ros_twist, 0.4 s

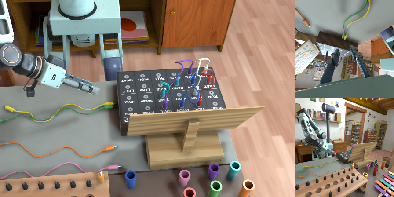R 435 41 109, -15 74 -66, -81 -48 -35, 42. Base. Camera 1192 105 933, -64 11 -76, 11 99 5

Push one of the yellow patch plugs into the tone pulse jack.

twist: {linear: {x: -0.006, y: -0.044, z: -0.101}, angular: {x: 0.19, y: 0.74, z: -0.80}}
gripper: {position: 0.043}
cmd_vel: {linear: {x: 0.000, y: 0.000}, angular: {z: 0.000}}
